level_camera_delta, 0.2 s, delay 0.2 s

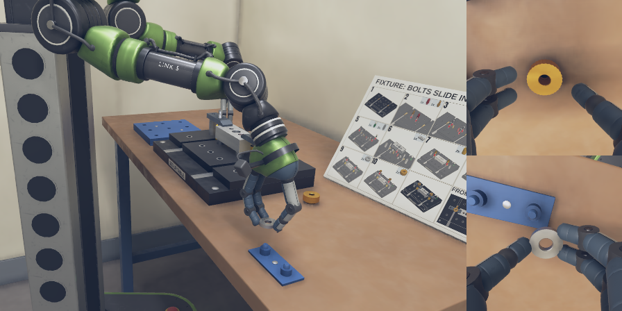R 82 352 670, 1 100 -1, -73 1 69, 23, tips 0 -20 145, 12 20 146, -12 19 147. L -11 370 1408, 0 100 -1, -12 1 99, 52, tips 0 35 145, 12 -34 147, -12 -34 147. Base. Camera 413, 2 33 94, 100 -5 0

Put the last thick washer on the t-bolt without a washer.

R507461610500461500485t500507498i500494498m500494498 L500500500500500500501t500500500i500499500m500500500 B500500500
